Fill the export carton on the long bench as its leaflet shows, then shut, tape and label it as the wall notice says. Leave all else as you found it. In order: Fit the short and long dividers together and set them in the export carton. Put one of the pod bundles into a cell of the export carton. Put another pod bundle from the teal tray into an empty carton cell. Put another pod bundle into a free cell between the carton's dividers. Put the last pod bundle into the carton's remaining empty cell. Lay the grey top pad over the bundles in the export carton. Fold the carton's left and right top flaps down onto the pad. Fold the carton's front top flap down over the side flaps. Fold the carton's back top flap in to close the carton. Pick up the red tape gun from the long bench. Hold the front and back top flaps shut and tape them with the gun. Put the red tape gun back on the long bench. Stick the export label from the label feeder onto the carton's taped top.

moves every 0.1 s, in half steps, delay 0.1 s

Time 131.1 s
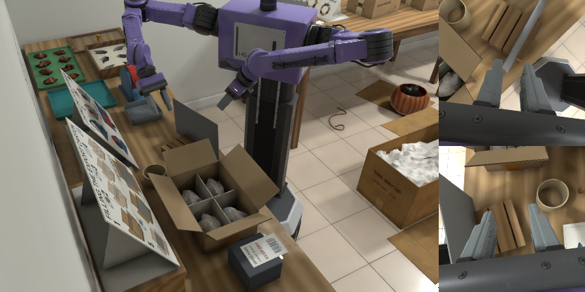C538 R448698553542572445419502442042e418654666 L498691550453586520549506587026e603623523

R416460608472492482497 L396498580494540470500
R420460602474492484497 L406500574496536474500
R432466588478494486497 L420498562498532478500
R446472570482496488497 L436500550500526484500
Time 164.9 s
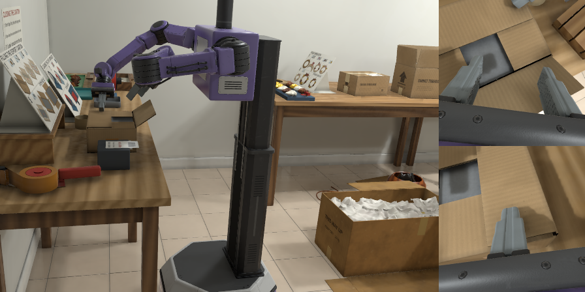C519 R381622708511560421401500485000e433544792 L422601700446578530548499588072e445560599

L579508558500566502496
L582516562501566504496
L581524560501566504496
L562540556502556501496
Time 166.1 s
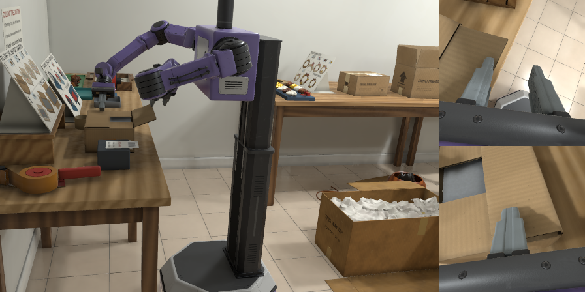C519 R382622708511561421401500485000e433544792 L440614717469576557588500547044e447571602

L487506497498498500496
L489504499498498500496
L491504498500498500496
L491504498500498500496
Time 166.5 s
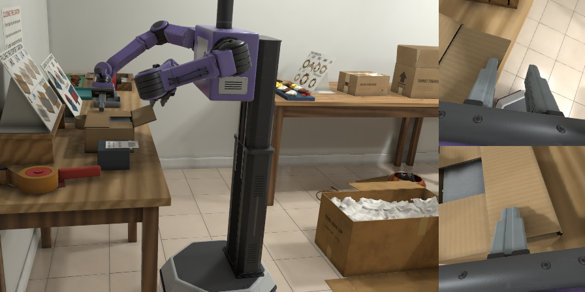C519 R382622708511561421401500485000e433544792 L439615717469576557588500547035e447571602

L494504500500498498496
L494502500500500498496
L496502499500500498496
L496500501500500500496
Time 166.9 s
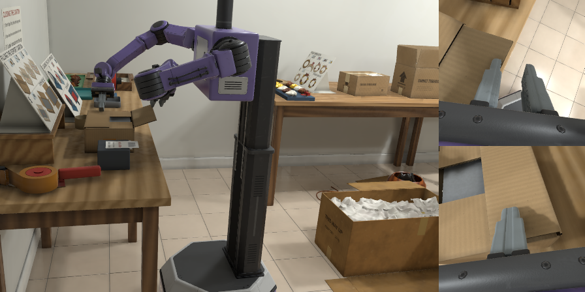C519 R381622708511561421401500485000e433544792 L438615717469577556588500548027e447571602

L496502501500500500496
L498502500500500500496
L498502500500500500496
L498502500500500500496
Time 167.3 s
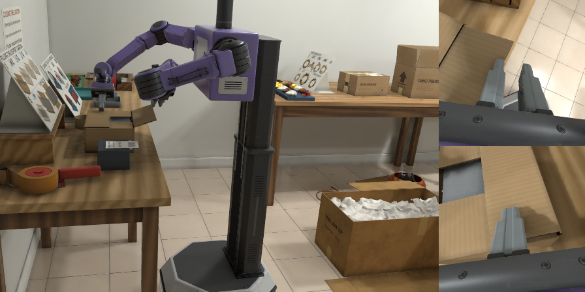C519 R381622708511561421401500485000e433544792 L438615717469576557588500548019e447571602

L498502500500500500496
L498502500500500500496
L496500501500500500496
L496500501500500498496
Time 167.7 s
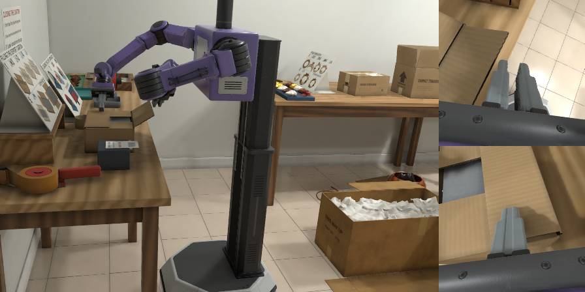C519 R381622708511560421401500485000e433544792 L438615717469576557588501548011e447571602

L496500501500500498497
hold
L498502500500500500497
hold
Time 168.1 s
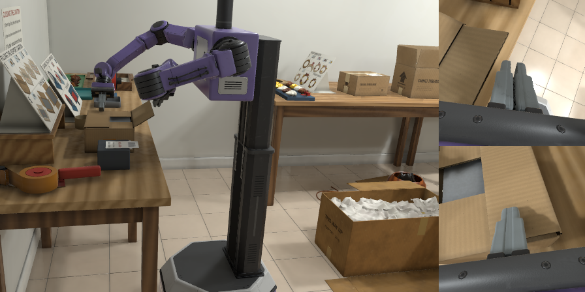C519 R381622708511560421401500485000e433544792 L438615717469577556588500548000e447571602

hold
hold
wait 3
L490506492500504500500
L484510487500508500500
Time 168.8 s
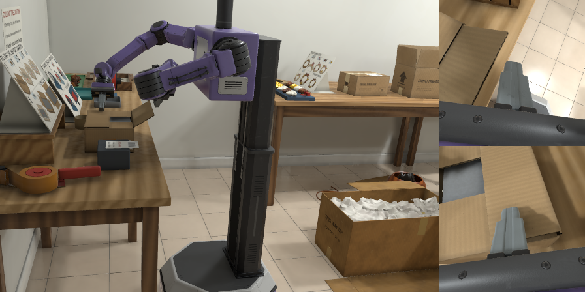C519 R381622708511560421401500485000e433544792 L438615717469577556588500548000e447571602

L475502484
L470490487502502500500
L458474490504496501500
L448464491505492503500
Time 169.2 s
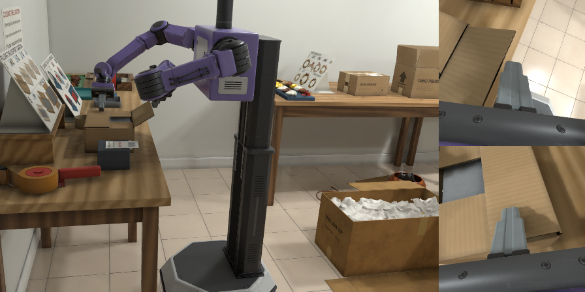C519 R381622708511561421401500485000e433544792 L435614715471576558589500545000e448570599

L434464486505488503500e503494487
L424470484505486503500e504498484
L417480482507484502500e506502484
L416486484507484504500
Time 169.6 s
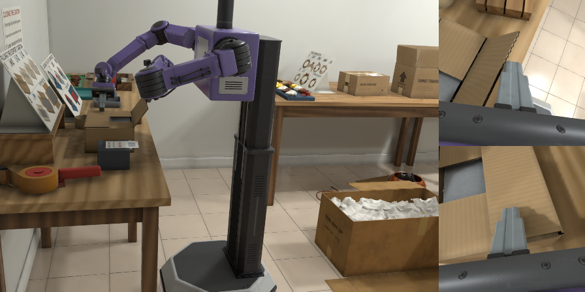C519 R382622708511561421401500485000e433544792 L427609713466574558587500550000e449569597

L418492486507482504500
L418498488505480503500
L418508488502474501500
L419518490502470501500
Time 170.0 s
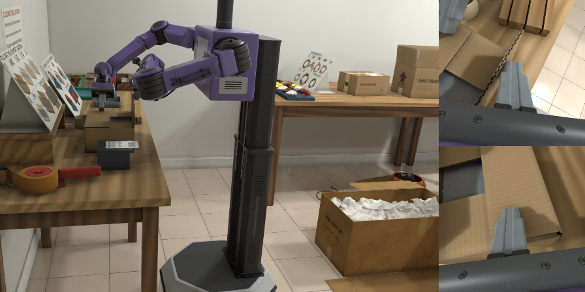C519 R382622708511561421401500485000e433544792 L412607710458571557580500559000e449570596

L424530493500466502500
L431542495500464502500
L439552497500464500500
L446558499500464500509
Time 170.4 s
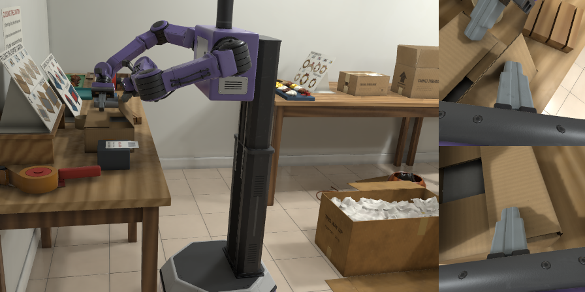C519 R382622708511561421401500485000e433544792 L402613709448571548568500574000e448572601

L458554498500468500500
L468544496500472502524
L475528490500482502500
L478518479500490500522
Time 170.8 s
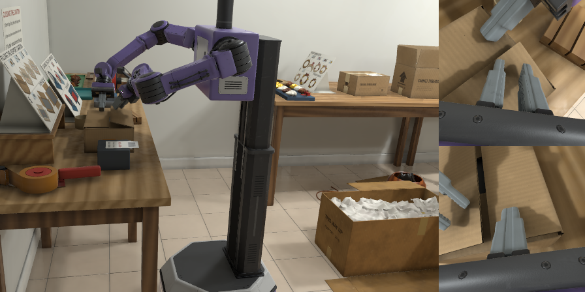C519 R382622708511561421401500485000e433544792 L397619709441571540556500583031e448575605

L476510471
L478508469500500498509
L481512474
L487516483
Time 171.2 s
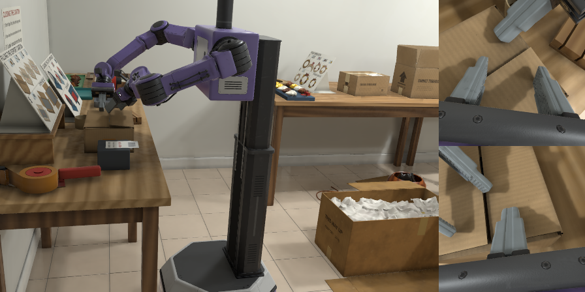C519 R381622708511561421401500485000e433544792 L394620705441570539554500584062e449575603

L491524488
L492526492
L495522495
hold
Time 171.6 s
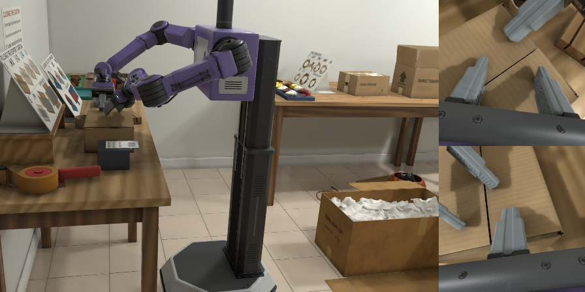C519 R382622708511561421401500485000e433544792 L393622703441570539554499584062e450577602

hold
R495498512 L497494497e500498498
R493476520 L499470496e495486495
R490448534 L501438496e490470492
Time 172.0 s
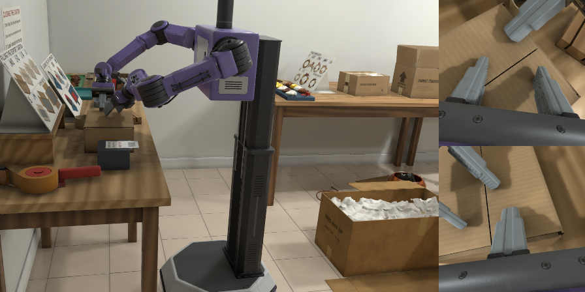C519 R381621710511561422401500486000e434544793 L393621703441571539554499584062e450576601

R491422539 L505412495498500500500
R493414545506506499500 L511402487498502500500
R493418545512516497510 L512404474498508500500
R494440541521532493509 L516426442498520499500
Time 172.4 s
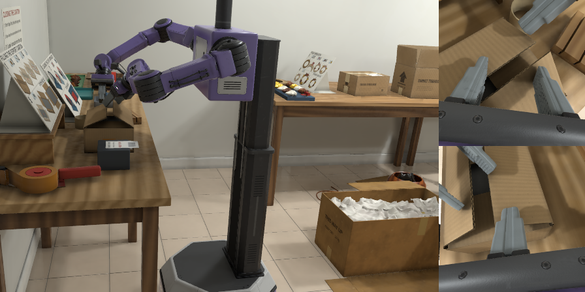C519 R380610715510562422401500487000e441540798 L394609702441571539555500584061e448569598

R495462536528546489511 L519450411498532499500
R496482534534558487500 L521474381497542497500
R498490532534568489507 L524484366497548497500e580486368
R498494532533574492500 L524492360497552497500e590486376
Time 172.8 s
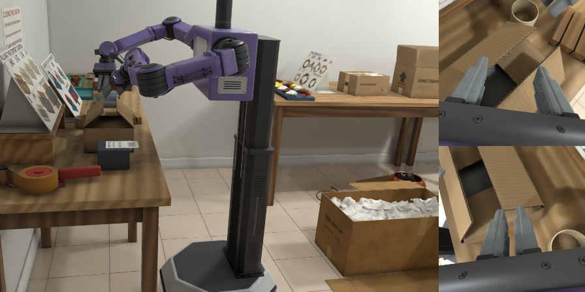C519 R379604722496573432401506512021e450538804 L397600688449572547568501573061e455564581

R498494533528578495506 L524494360497552497500e596486389
R497492536527580499500 L524498360495554497500e595482404
R497492536523582502507 L525504362495552495500e587482422
R497490536522584505500 L522528375495550497500
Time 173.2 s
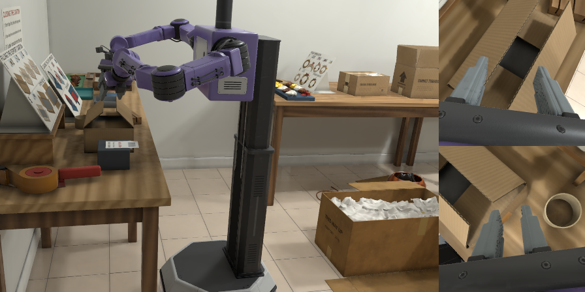C519 R379603727473583452415503553034e457542808 L400599665465574557586501551061e470562564

R497490538518584508505 L519556396497546497500
R498488540518584512500 L514586424497538497500
R498488542514584515504 L510604450497532497500
R500488541513584519500e482468492 L506604474498522499500
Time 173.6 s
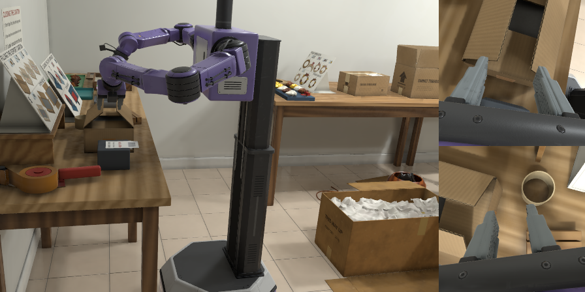C519 R379601733453585478448493585043e459544809 L403608649481576562596500529061e477563560

R502486541510582524504 L503598489498514499500
R504486540507580529500 L500590500
R504484538506578533505 L498582509
R504482538505576538500 L498568517
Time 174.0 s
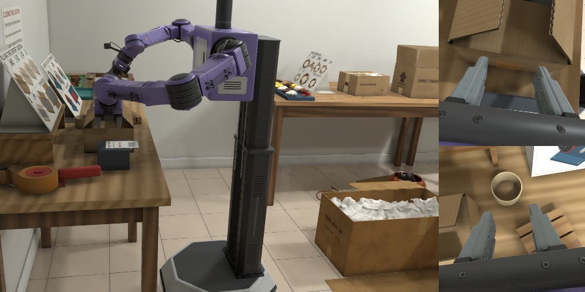C519 R379599740439579507491484598052e454537806 L404624647487577563598500521061e476569562

R504482538504574540500 L496550524
R505480538503572545500 L493530529
R507482537502570547500 L494516534
R508482533501562545500 L493506539
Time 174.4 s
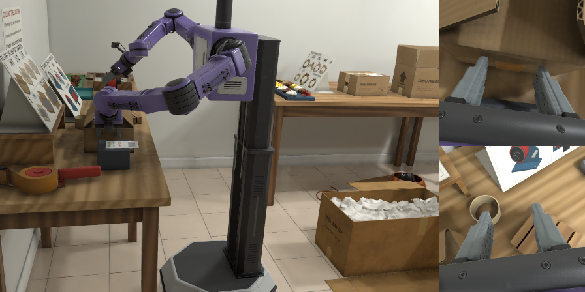C519 R380596747431561539540486591052e443526796 L403632651487577563598500521061e474572565

R509484529501554543500 L492502541
R508486523501540535500 L490498542
R506490517501530527500 L491496537
R503494512500518516500 L498480517
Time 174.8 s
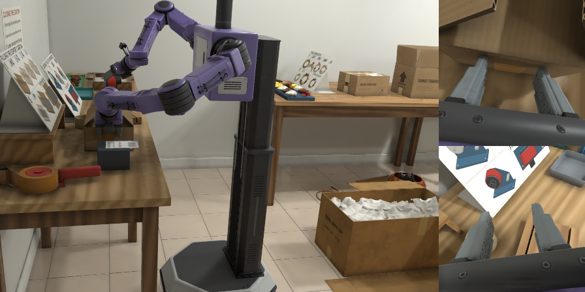C519 R381593750432547556562497578052e435520786 L402632657487577563598500521061e470573568

R501498506 L502462493e511490487
L508438475
L512422468
L517406471
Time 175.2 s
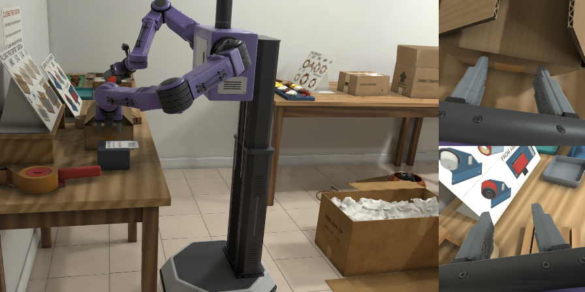C519 R381593751433544560567500575052e434520784 L402626656486577563598500521061e472570566

L520394474502498501510
L532392463507490504500
L545398443512478507514
L560404421519466510500
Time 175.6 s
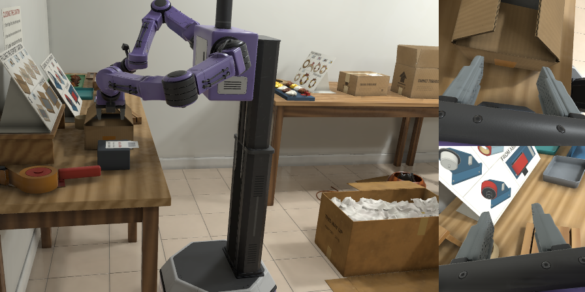C519 R381593752433544560567500575052e434520784 L407608650482575564597501526085e479563559

L569408406526458512509
L573412399530454513500
L572418401530456513500
L561430414527462510500
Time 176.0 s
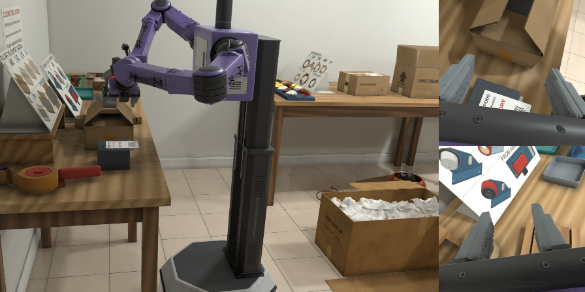C519 R381593751433544560567500575052e434520784 L416595636464565567589503546094e508555549

L547444432523470509500
L528466458
L513484478509490502500
hold
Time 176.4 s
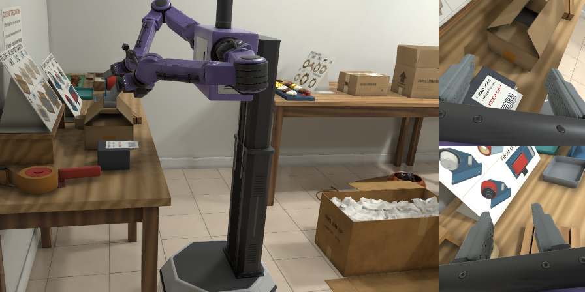C519 R382593751433544560567500575052e434520784 L424586626450555567580501560094e525548549

hold
L498500500500500500500
hold
hold
